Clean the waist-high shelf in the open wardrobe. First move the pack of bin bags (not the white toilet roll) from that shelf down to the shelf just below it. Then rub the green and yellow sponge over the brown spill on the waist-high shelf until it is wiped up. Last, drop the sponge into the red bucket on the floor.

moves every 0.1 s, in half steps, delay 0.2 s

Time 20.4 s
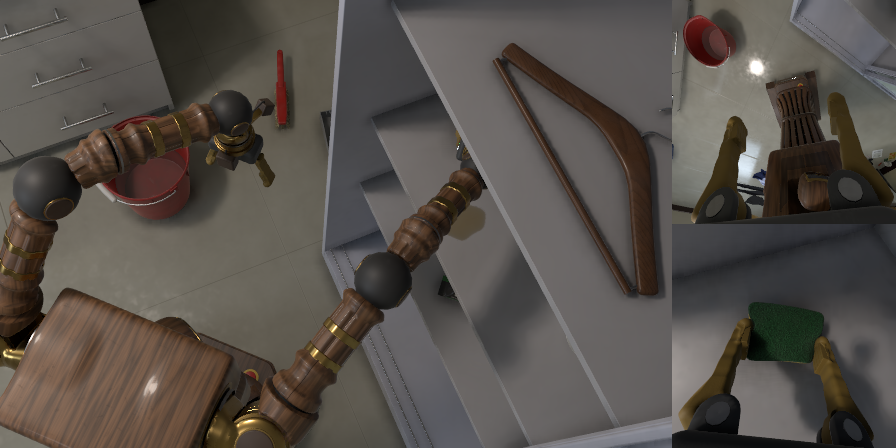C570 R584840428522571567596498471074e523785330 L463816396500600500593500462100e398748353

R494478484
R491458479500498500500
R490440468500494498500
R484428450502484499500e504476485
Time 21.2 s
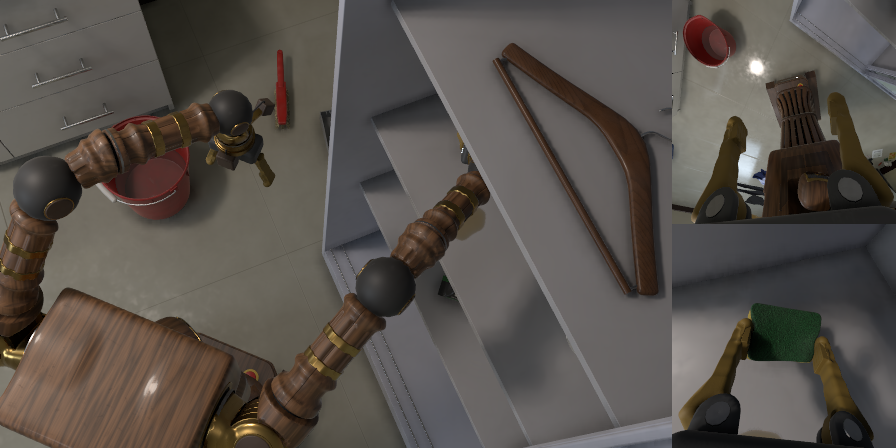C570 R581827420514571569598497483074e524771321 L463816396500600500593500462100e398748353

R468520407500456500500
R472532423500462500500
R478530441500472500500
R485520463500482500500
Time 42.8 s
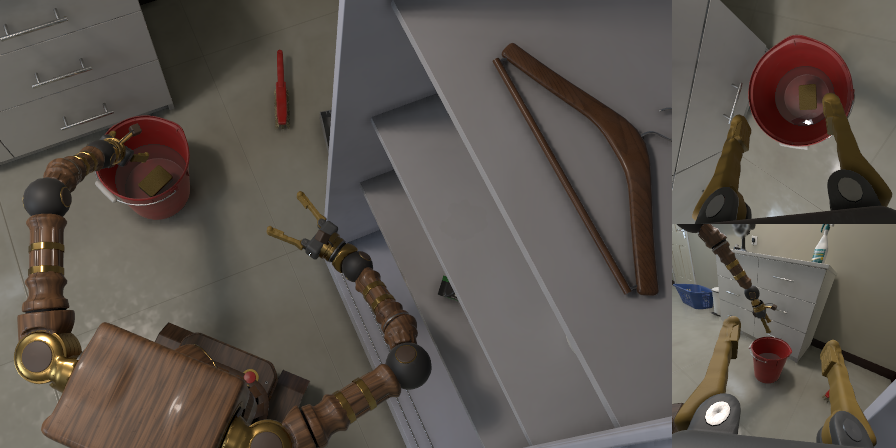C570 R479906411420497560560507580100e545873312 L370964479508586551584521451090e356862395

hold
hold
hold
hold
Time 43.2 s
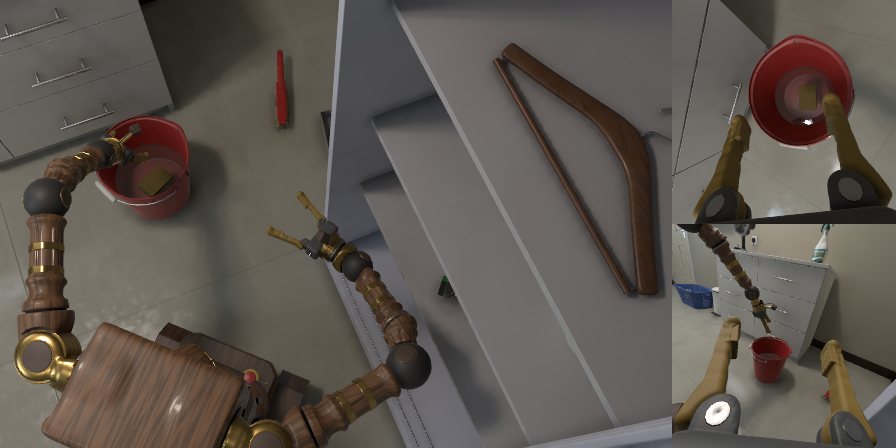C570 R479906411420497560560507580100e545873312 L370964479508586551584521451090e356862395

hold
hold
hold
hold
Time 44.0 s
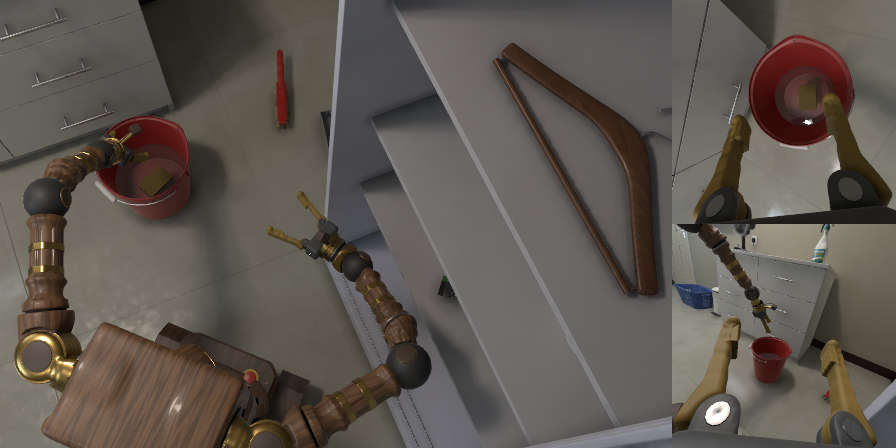C570 R479906411420497560560507580100e545873312 L370964479508586551584521451090e356862395

done
